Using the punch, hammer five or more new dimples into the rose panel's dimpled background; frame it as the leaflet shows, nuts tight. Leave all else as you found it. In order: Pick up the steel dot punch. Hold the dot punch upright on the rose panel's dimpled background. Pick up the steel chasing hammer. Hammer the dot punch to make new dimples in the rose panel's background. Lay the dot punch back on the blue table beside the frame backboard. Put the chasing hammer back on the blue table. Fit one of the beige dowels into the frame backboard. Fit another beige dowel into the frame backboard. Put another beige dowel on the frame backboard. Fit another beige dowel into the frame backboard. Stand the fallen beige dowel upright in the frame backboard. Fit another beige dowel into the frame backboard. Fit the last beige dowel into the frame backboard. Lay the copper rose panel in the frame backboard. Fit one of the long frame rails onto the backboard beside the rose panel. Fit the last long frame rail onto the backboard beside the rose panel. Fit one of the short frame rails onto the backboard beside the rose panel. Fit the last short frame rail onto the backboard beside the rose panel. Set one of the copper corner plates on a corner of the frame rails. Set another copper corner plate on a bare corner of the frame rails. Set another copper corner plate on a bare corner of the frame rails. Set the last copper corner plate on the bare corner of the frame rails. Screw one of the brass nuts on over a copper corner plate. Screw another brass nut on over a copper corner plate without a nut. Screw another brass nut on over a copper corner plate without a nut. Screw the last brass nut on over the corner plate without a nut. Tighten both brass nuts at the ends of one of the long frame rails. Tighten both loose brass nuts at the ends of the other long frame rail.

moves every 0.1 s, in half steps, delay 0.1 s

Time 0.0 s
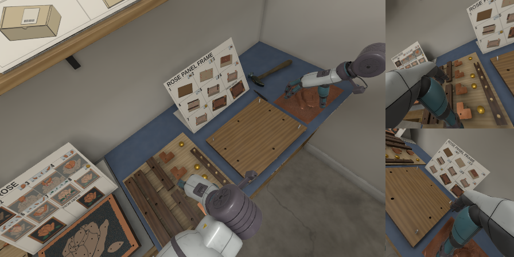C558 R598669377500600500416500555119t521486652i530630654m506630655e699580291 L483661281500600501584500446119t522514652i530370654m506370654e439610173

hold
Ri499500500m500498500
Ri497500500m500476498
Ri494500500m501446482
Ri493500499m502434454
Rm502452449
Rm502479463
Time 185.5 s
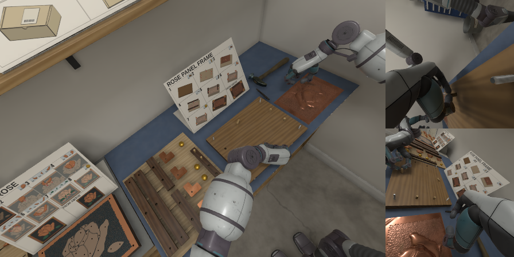C558 R601675409501600500400501502012t525536633i526581635m508555593e695643326 L561692335529562573407501536000t524456633i528432636m509444579e478640207

hold
hold
L500506500
L500512500t501497499i501504497
Lt500499500i500501499
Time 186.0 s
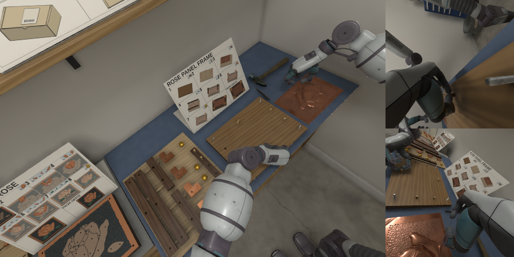C558 R601675409501600500400501502012t525536633i526581635m508555593e695643326 L561694335529562573407501536000t524456633i528432636m509444579e478641207

Lt500501500i500499500
L500500500
Lt500501500i500498500
Lt500502500
Lt500505500i499494500m500501506
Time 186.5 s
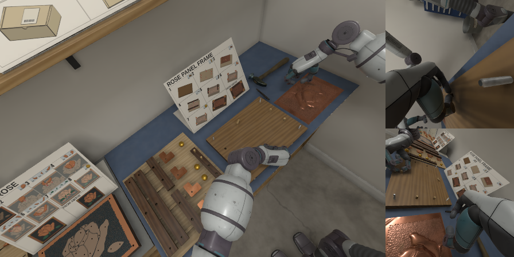C558 R601675409501600500400501502012t525536633i526581635m508555593e695643326 L561694335529562573407501536000t524457633i528430636m509444579e478641207

Lt500507500i498491499m500502509
Lm500502509
Lt500502500m500500507
Lm500500505
Lt500499500
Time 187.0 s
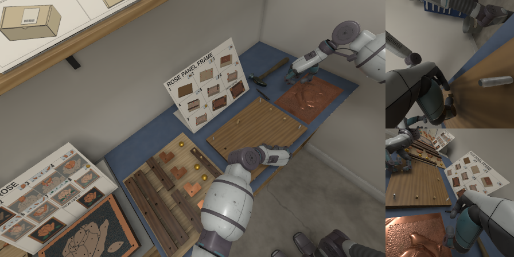C558 R601675409501600500400501502012t525536633i526581635m508555593e695643326 L561694335529562573407501536009t524463633i526421635m509446590e478641207

L498496501
L500480500m500500501
L497462502500498500500t500501500i500499500
L485444516493490500500e476470515
L472434533484480499500
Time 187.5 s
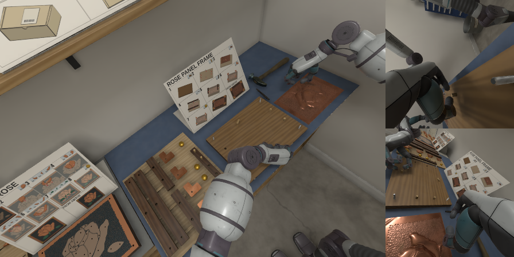C558 R601675409501600500400501502012t525536633i526581635m508555593e695643326 L560689335527563573406501535009t524463633i526421635m509446593e475638208

L454440556475466496500
L443458571466454495500
L442468573467446492500
L447474563470444490500
L453482551473442487500
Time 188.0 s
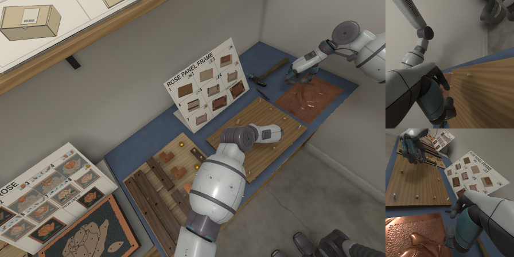C558 R601675409501600500400501502012t525536633i526581635m508555593e695643326 L546677351505580560401510495010t524463633i526420635m509446593e472630219

L457484546477440485500
L464488542480438483500
L468492538483440480500
L471498531485440479500
L473498527486440478500
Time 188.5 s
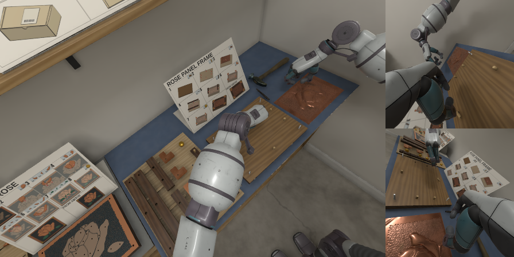C558 R601675409501600500400501502012t525536633i526581635m508555593e695643326 L535673362491591540422519441010t524463633i526420635m509446593e476633223

L477502522488440477500
L477502519491438477500
L479506518492438476500
L482508516494440475500
L483510510494440475500
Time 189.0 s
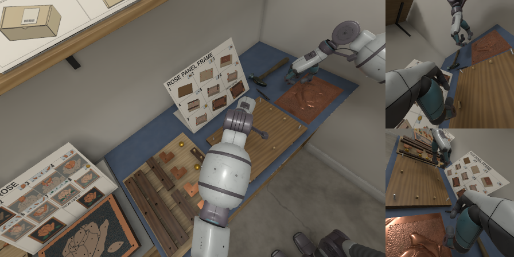C558 R601675409501600500400501502012t525536633i526581635m508555593e695643326 L528674368496597526472524407010t524463633i526420635m509446593e488647223

L483512507495440476500
L486514505497440475500
L488516504499440476500
L490518503499438476500
L492518499498438477500
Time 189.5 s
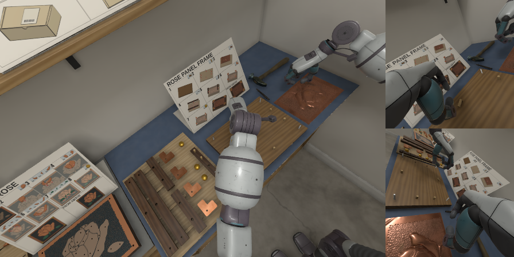C558 R601675409501600500400501502012t525536633i526581635m508555593e695643326 L524677370508597524531520407010t524463633i526420635m509446593e508661223

L495520496501438477500e586542506
L495522494502438479500e582536504
L499526491502438479500e554520505
L499530491503442480500e518506507
L498548494502460489500e509504499
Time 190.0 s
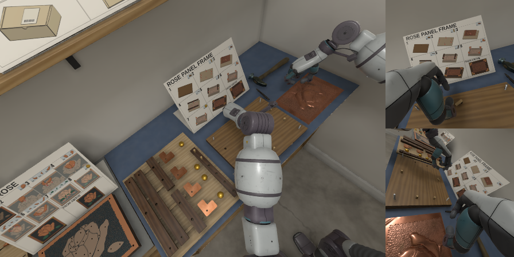C558 R601675409500600500400500502012t525536633i526581635m508555593e695643326 L523681369515593533580508440010t524463633i526420635m509446593e524668225

L499562496501480494500e501504492
L500538497500492497500e494500495
L500514497e493498498
hold
hold
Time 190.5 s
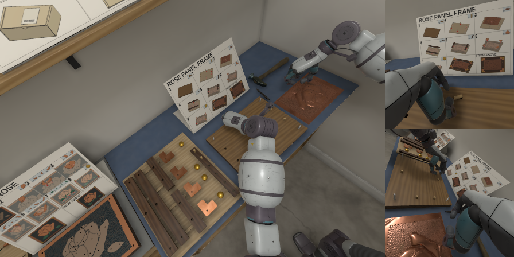C558 R601675409501600500400501502012t525536633i526581635m508555593e695643326 L523690369514592535588505453010t524463633i526420635m509446593e523668224

hold
hold
L508518514
L515534524498498501500e500494520
L511536519e486490515
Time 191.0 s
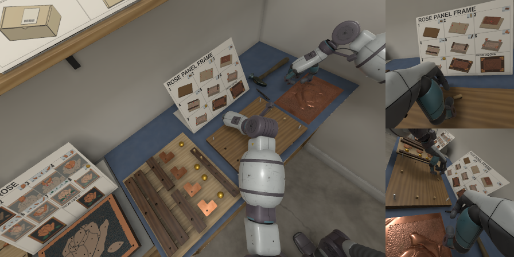C558 R601675409501600500400501502012t525536633i526581635m508555593e695643326 L524693370514593535588505453010t524463633i526420635m509446593e524668226

L501524509e481490504
L500512500e488494497
hold
hold
L500504500t500499500i500502500
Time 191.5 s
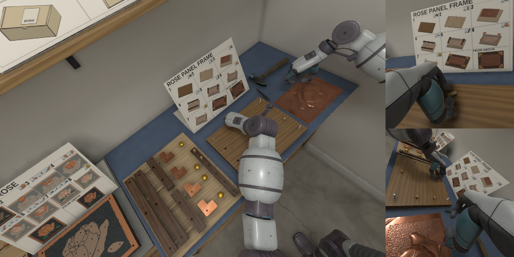C558 R601675409501600500400501502012t525536633i526581635m508555593e695643326 L525697372513593535588505453009t524463633i526420635m509446593e521667227

Lt500496500i501505500
hold
Li501505500
Lt499498501i500505500
Li500505500
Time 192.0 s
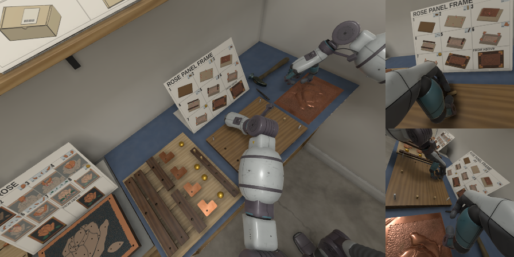C558 R601675409501600500400501502012t525536633i526581635m508555593e695643326 L525697372513593535588505453003t525459633i527426635m509446593e521667227

Lt499497501i500505500
Lt500497500i501505500
Lt500496500i501505500
Lt499501500i500501500
Lt500499499i500501498m500500499
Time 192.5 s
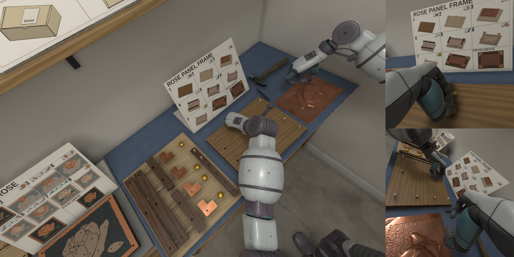C558 R601675409501600500400501502012t525536633i526581635m508555593e695643326 L525697372513593535588505453000t525456633i528433636m509446593e521667227

Lt500497499i500502498m500500496
Lt500497499
Lt500497499i501503499m500500496
Lt500496499i501504499m500500496
Li501504498m500500496
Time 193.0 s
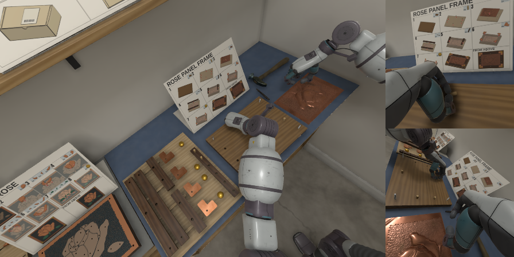C558 R601675409501600500400501502012t525536633i526581635m508555593e695643326 L525697372513593535588505453000t525456633i528432635m509446588e521667227

Lm500500496
L500502500m500500496
L500496500
L500486500m500500496
L500474500t500497499m500499497
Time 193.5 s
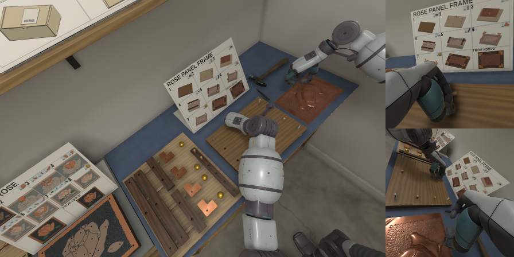C558 R601675409501600500400501502012t525536633i526581635m508555593e695643326 L525697372513593535588505453000t525456633i528433635m509446582e521667227

L500462500t500498499i500502499m500499499
L501442502498504501500m500500502
L501426504496508501500m500500504e473480524
L500442507482526506500
L500472510468544511500
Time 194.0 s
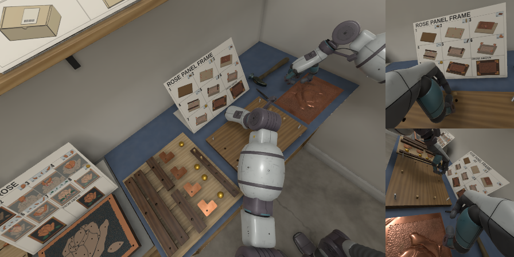C558 R601675409500600500400500502012t525536633i526581635m508555593e695643326 L525682372514594532586505449000t525456633i528433635m509445583e516662233

L501488512467554512500
L502494513468558511500i500503499
L504498512470560510500t500497499m500500499
L503498510473560507500i501504498m500500498
L504500509478562507500t500496499m500500497
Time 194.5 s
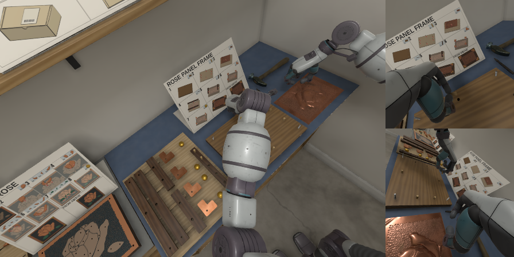C558 R601675409501600500400501502012t525536633i526581635m508555593e695643326 L526680374509599496549492413000t525456633i527433636m509445583e503649245

L506502508482564506500m500500497e464452532
L505502506485564503500t500496498
L503500508488566501500m500499498
L505500506493566500500
L505500504500566500500
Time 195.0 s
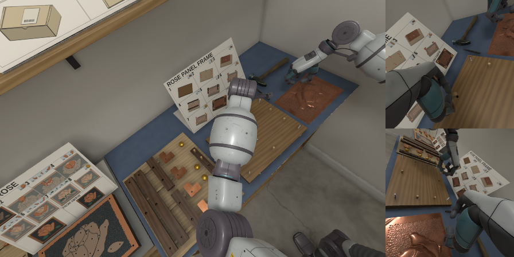C558 R601675409501600500400501502012t525536633i526581635m508555593e695643326 L527680375496598480493480402000t525456633i528433636m509444579e496637253

L506500501504566499500
L503502500506566498500
L504500502510566497500
L503502500515564497500
L502502499519562496500
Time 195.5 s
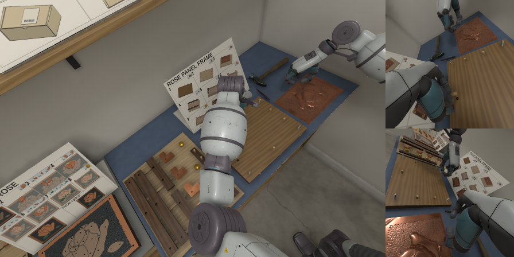C558 R601675409501600500400501502012t525536633i526581635m508555593e695643326 L528680376486599492437485424000t525456633i528433636m509444579e492633254

L499502498523562498500
L500502497528560497500
L500502497529558496500
L498504497532556496500
L498504497538552497500
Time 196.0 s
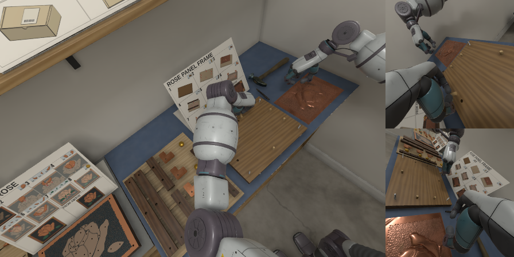C558 R601675409500600500400500502012t525536633i526581635m508555593e695643326 L528680377492597524405500468000t525456633i528433636m509444579e490634250

L498506497541550495500
L498506497544550495500
L499506498548546497500
L499510498550542498500
L496516498550538498500
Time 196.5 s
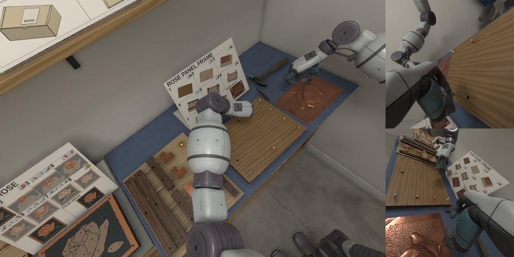C558 R601675409500600500400500502012t525536633i526581635m508555593e695643326 L529681378514579560401506515000t525456633i528433636m509444579e492641242

L496526498545534497500
L500542500529522499500t501497499
L501550502t500498499i500502498m500501502
L501534502i500502499m500501504
L498512501m500501504
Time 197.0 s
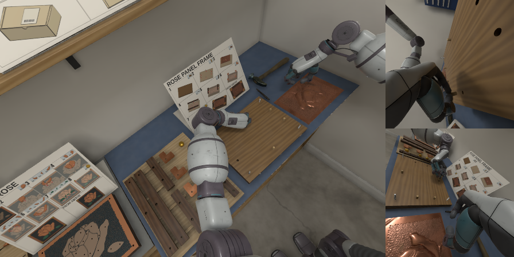C558 R601675409501600500400501502012t525536633i526581635m508555593e695643326 L529690378529561574407500536000t525456633i527432636m509445580e497647240

Lm500501503
hold
L502500499502500499500
L498502497511500495500m500500502
L495506494519500489500
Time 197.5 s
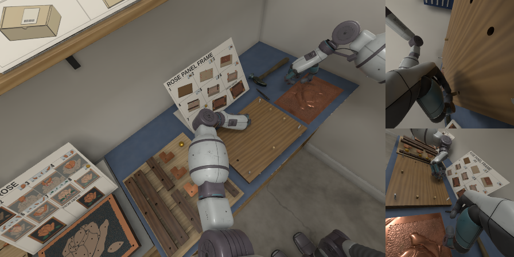C558 R601675409501600500400501502012t525536633i526581635m508555593e695643326 L529690378529559575407500536000t525456633i527432636m509446584e498648239

L496510491524500485500e516526474
L496506495524500485500
L498510497516500491500
L500514500
hold
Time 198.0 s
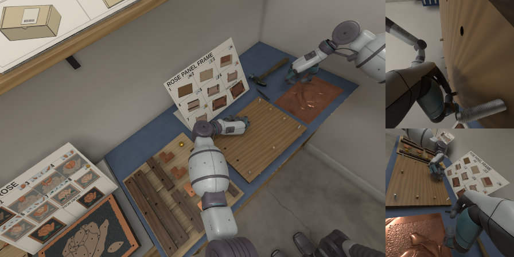C558 R601675409501600500400501502012t525536633i526581635m508555593e695643326 L528691377535542584407504537000t525456633i527432636m509446585e502653235

L500504500
hold
hold
Lt500499500
Li500501500
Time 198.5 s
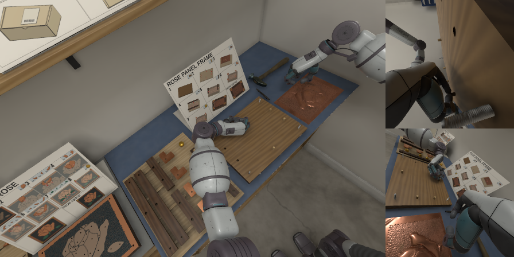C558 R601675409501600500400501502012t525536633i526581635m508555593e695643326 L528692377534542584407504536000t524456633i527432636m509446585e502653235

Lt500501500i500499500
hold
Lt500501500i500498500
Lt500503500i499494500m500500503
Lt500507500i499491499m500500505
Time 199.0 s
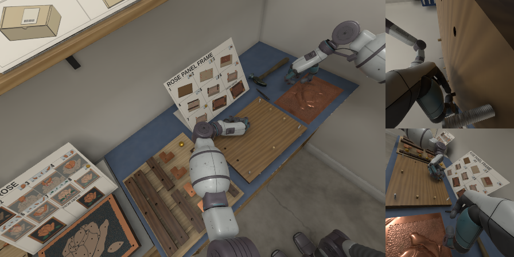C558 R601675409501600500400501502012t525536633i526581635m508555593e695643326 L528692377534542584407504536000t524457633i527431636m509446585e502653235

Lt500507500i499492499m500500505
Lt500504500m500500504
Lt500501500
L500498500t500499500m500500502
L500480500
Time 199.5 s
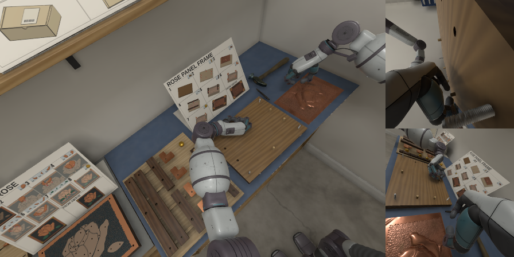C558 R601675409501600500400501502012t525536633i526581635m508555593e695643326 L528692377534542584407504536009t524463633i526422635m509446592e502653235

L495464496
L470458472496496501500
L444464444491492501500
L425474424491488504500e444486417
L419484416489488505500e443482413
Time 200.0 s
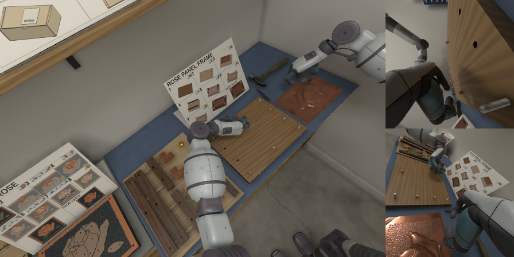C558 R601675409500600500400500502012t525536633i526581635m508555593e695643326 L520684369530546583405504532009t524463633i526421635m509446593e492650223

L416492415488488504500e449480413
L417496417488488504500
L415498418488488504500
L415500418488488504500
L415506418488488504500e465468424
